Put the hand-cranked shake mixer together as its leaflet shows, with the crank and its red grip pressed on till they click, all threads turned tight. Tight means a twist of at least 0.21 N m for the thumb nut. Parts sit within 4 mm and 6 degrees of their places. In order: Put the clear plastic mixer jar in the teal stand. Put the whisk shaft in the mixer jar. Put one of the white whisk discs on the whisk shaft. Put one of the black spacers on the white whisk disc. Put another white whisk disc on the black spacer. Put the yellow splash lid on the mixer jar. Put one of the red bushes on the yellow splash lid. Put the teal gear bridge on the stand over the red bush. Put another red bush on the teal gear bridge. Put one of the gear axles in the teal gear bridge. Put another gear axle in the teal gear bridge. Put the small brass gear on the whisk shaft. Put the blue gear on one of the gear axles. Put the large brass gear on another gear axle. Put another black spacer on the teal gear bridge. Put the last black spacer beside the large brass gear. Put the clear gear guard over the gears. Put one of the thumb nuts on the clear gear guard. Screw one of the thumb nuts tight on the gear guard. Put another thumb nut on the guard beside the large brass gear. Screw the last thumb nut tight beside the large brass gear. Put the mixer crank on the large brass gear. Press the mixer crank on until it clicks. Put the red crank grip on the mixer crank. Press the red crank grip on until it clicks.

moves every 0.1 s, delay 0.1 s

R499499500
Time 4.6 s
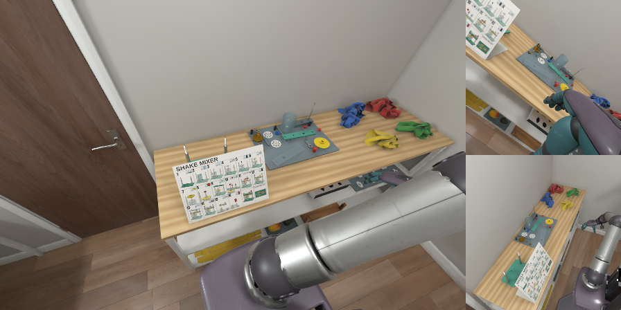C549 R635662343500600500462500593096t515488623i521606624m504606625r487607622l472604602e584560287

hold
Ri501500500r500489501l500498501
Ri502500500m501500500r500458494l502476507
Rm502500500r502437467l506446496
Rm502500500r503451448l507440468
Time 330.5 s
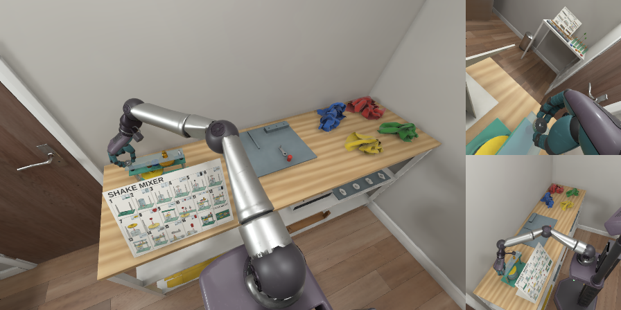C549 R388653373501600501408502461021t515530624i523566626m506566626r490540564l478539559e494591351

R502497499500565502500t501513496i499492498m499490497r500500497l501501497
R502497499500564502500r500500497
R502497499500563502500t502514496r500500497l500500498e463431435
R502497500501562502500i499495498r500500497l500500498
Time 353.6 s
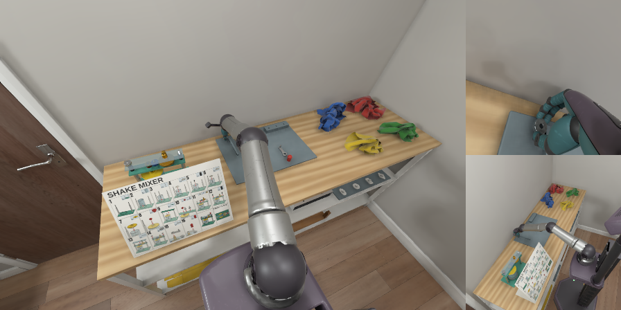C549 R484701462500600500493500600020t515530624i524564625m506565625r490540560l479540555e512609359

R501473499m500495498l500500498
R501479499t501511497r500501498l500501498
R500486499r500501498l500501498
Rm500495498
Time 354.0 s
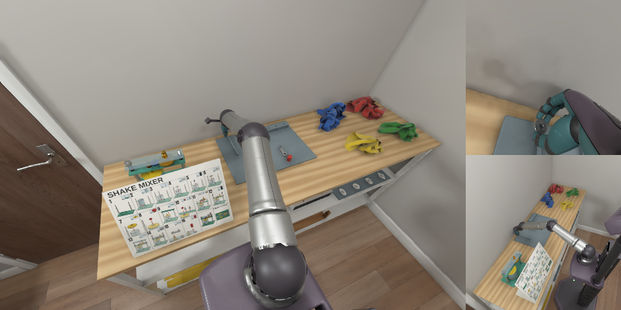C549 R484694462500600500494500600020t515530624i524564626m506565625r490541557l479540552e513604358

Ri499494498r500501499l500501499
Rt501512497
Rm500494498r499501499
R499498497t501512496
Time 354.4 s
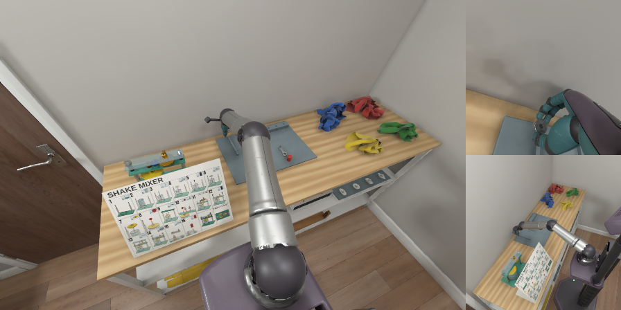C549 R484694462500600500494500600020t515530624i524564625m506565625r490542556l478541551e513604358

R493492488500497501500t501513496
R486484477500494501500i499493498
R477474464500490500500
R471467454500487500500
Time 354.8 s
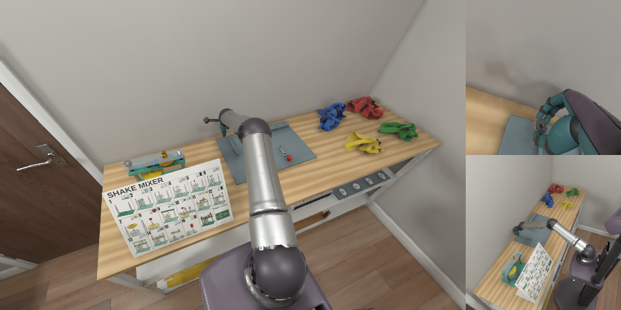C549 R481690457500600500488500599020t515530624i524564625m506565625r489543556l478541551e513596356

R466464447500486500500
R464462444500485500500
R463462443500485500500
R464461443500485500500
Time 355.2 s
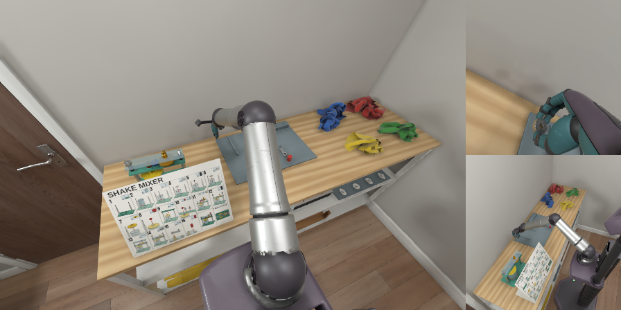C549 R470679441500600500473500596020t515530624i524564625m506565625r489543556l478541551e512577349

R464461443499485500500e506458474
R463461444499484500500
R463462444499484500500
R464462444499484500500
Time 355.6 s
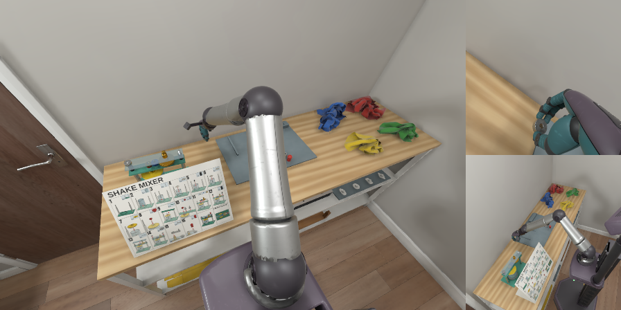C549 R458667423500600500457500590020t515530624i524564625m506565625r489543556l478541551e514563340

R464461444499485500500
R464461444499485500500
R464461444499485500500
R465463446500485500500
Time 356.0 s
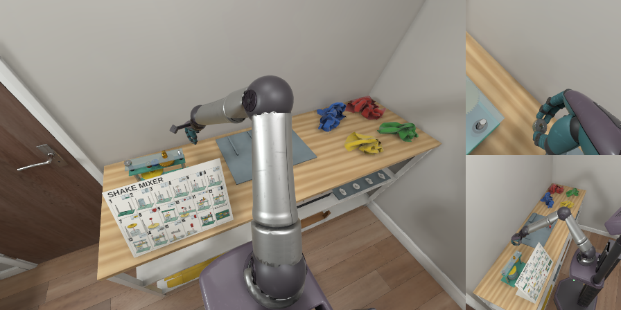C549 R447655406500600500443500582020t515530624i524564625m506565625r489543556l478541551e515554331

R470468453500487500500
R477474463500489501500
R486483476
hold
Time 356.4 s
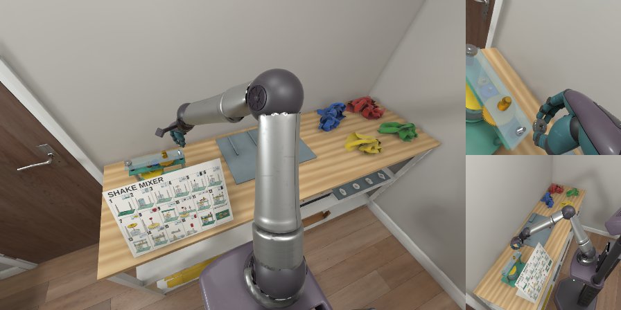C549 R438646394500600500433500575020t515530624i524564625m506565625r489543556l478541551e517548325

hold
hold
R500499499499500500500
hold
hold
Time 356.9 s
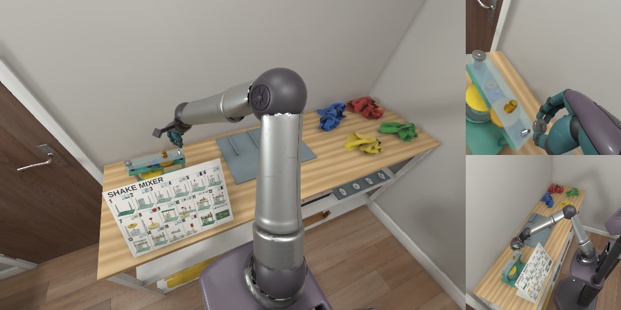C549 R438645392500600500432500574020t515530624i524564625m506565625r489543556l478541551e517548325

R501499499
hold
hold
R502499499
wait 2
R502501493501500500500
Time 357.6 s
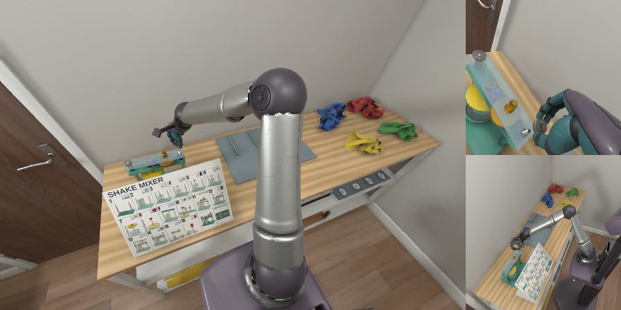C549 R438645392500600499433500574020t515530624i524564625m506565625r489543556l478541551e517548325

R501504488
R501506487
R501507491
R501508496
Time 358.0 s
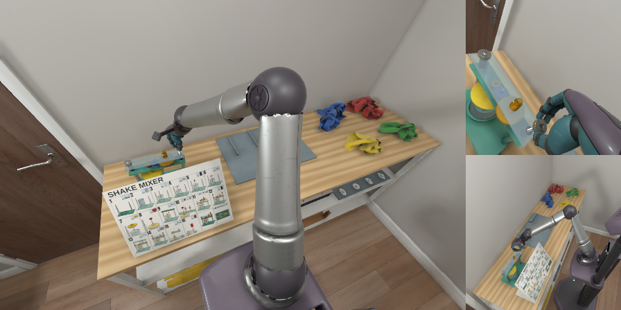C549 R438647389500600500432500574020t515530624i524564625m506565625r489543556l478541551e516547323

R501510498
R502511499
R501511500501500500500
R501508500
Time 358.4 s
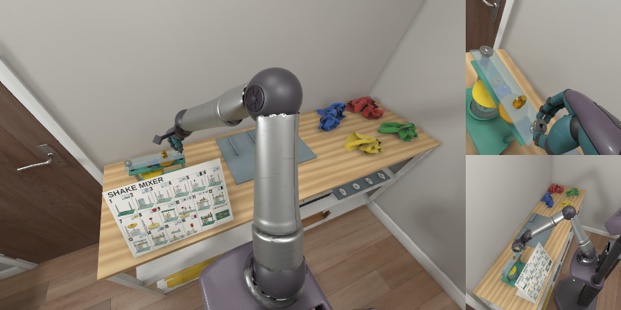C549 R438651389500600500433500574020t515530624i524564625m506565625r489543556l478541551e514548324

hold
hold
hold
hold
R502500500500514500500e480494488
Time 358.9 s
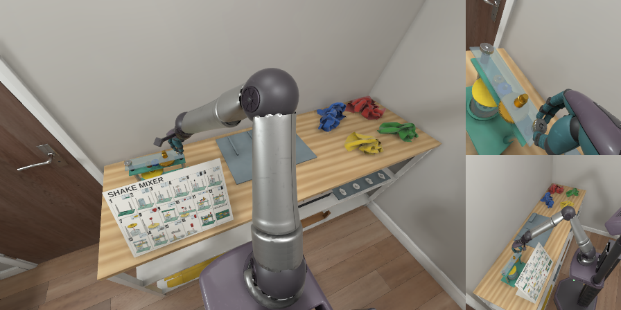C549 R438652389500600501433499574020t515530624i524564625m506565625r489543556l478541551e513548324

R501500500500528500500
R501499500500540500500
R501499499500550500500e435495459
R501498499501558500500
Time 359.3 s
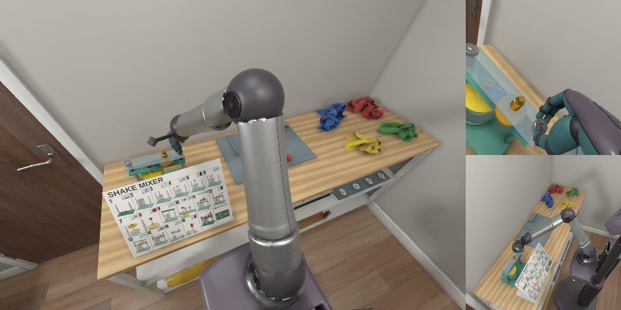C549 R437652389500600500456500590019t514530624i524564625m506565625r489543556l478541551e498545315

R501499499502565500500
R501500499502569499500
R501500499502572499500
R501500499501573499500t503513496m500493497
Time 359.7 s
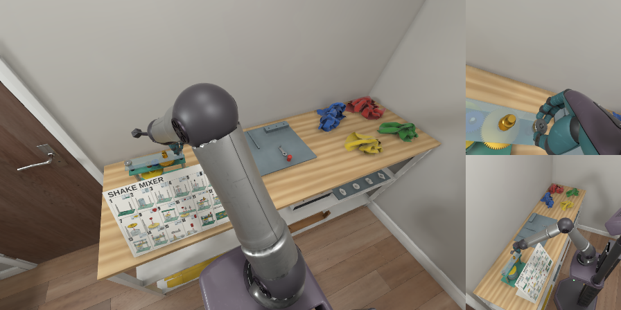C549 R437652389500600500523500597019t514530624i524564625m506565625r489543556l478541551e481550308

R501500499501574499500
R501500499500573499500
R501500499500557499500m500495498
R501500498500536500500
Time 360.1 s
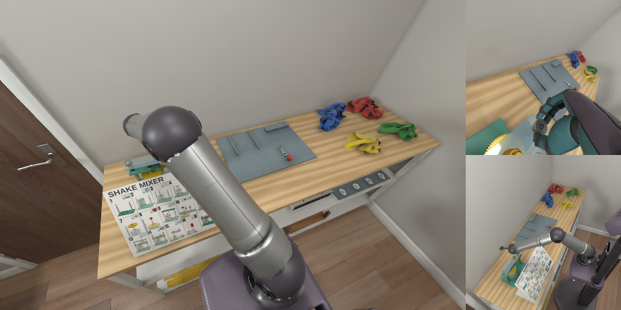C549 R438652390500600501585499553019t514529624i524563625m506564624r489543556l478541551e468563314

R501500498500517500500
hold
hold
hold
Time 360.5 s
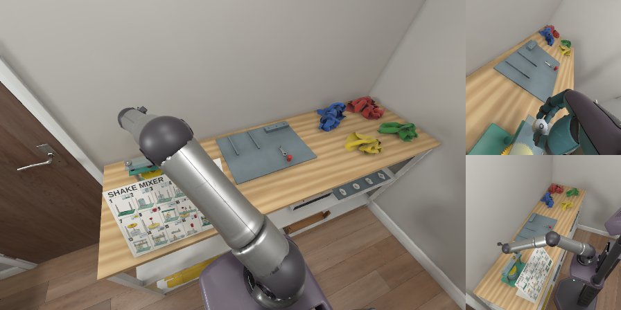C549 R438652389501600501594499533019t515530624i524564625m506565624r489543556l478541551e466566315

R502500499500477500500t503512497i499494498
R502500498500454500500t501505499i499497499m500497499
R502499498500435500500t500499500i500501500m500501500e533455476
R502498498500427500500t499498500i500503500m500503500
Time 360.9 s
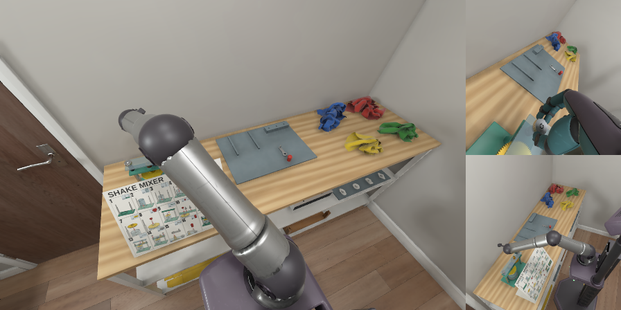C549 R438652389500600501582499557020t516529624i524564625m506565624r489543556l478541551e470558311

R502498499500424499500t499496500i500505500m500505500
R502497499500424499500t499495500i500506500r500498502l500499502
R502497498500429500500t499496500m500503501r500498506l500499503
R502497498500435501500r500500505l501497504
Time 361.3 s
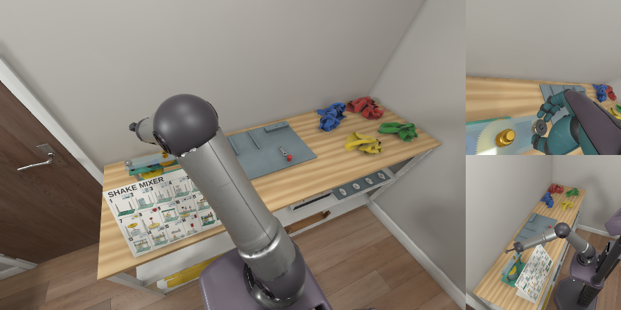C549 R438652390501600500515500599031t515523624i524570625m506570625r490541557l478541552e485547308

R502498499501441501500t500499500r500500503l501499505
R503497500501446501500m500501500r500500502
R503497501501450501500r500500502l500501503
R503497502501452501500r500500502l500500502e577520552
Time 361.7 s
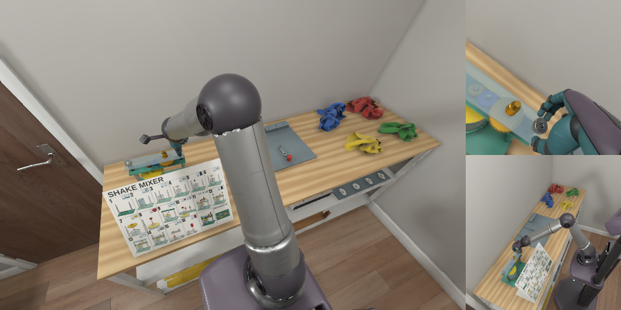C549 R438652389502600500453501588034t515522624i524571625m506571625r490541562l478539557e504546318

R503497502500451502500r500500502
R502497502500449502500r500500502
R502496502499445503500
R502495502499438503500r500499501
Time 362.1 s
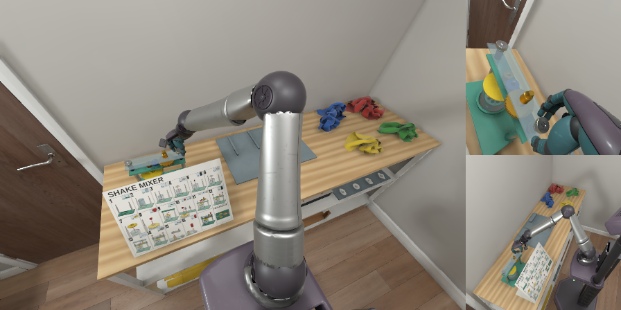C549 R438653389503600500414502551034t515522624i524571625m506571625r490541565l478539559e528559337

R503495502499431503500
R503496502499426503500
R503497501499424502500
R502499500498423501500
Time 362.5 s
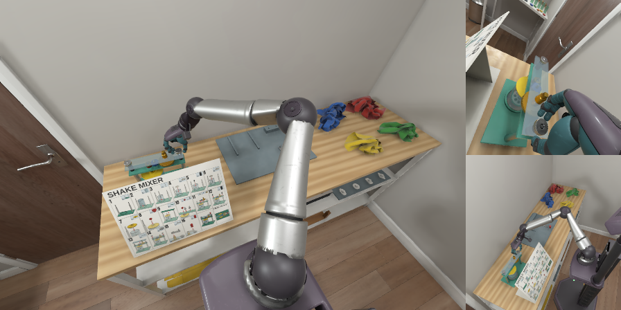C549 R437652389501600502402502481034t515522624i524571625m506571625r490540566l478539559e535586352

R501499499498423501500t500505500i500496500m500495500
R501500499497423500500
R501500498497430500500i500496500m500495500
R502500497498450499500t500504500i500499500m500495500
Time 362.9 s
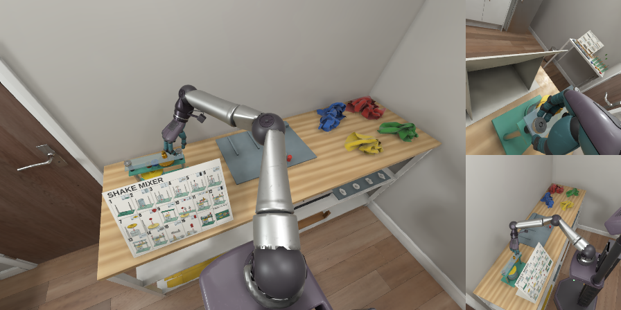C549 R437652390499600502448501415026t515526624i524568625m506567625r490540566l478539559e513598357

R502499497498479499500i500501500m500495500
R504498498499516499500t500504500m500495500e519499502
R504499498499546499500t500501500i500499500m500499500e557490503
R504499498500564500500t501506498i499496499m500498498r500500499e579480499
